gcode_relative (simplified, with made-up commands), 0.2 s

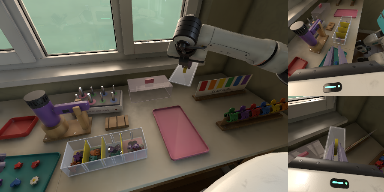R 508 -482 202, 42 -62 -66, -83 -56 0, 13. L 433 197 135, 11 -76 -65, -99 -14 0, 16. Base. Head -30 38. Camera 144 -43 444, 68 -39 -62, -50 -87 0

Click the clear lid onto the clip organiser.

T1 G91 G1 X-5.2 Y28.0 Z2.6 A0.0 B0.1 C8.0 S0.0
